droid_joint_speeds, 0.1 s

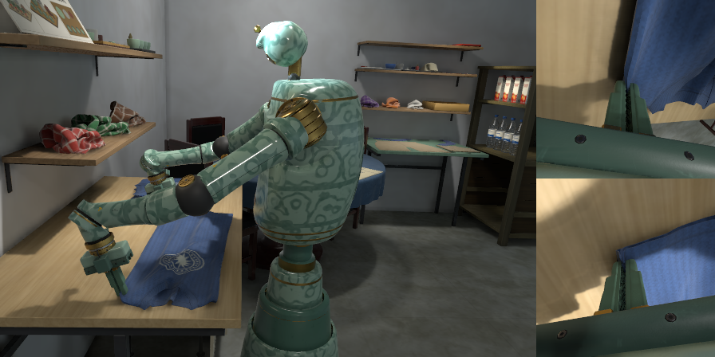R joints 50 27 -40 51 93 -125 -37, 488 -339 828, -32 1 -95, -95 0 32, 3. L joints 60 28 -69 51 108 -112 -32, 492 286 829, -32 -1 -95, -95 -1 32, 3. Torso joints 389. Base. Camera 186 1241 1397, -6 -96 -26, -100 5 5

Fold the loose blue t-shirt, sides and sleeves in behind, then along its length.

[0.05, -0.05, -0.01, -0.09, -0.03, 0.01, -0.03, 0.99, 0.03, -0.06, 0.00, -0.11, -0.12, 0.08, -0.07, 0.99, 0.000, 0.000, 0.000, 0.00]
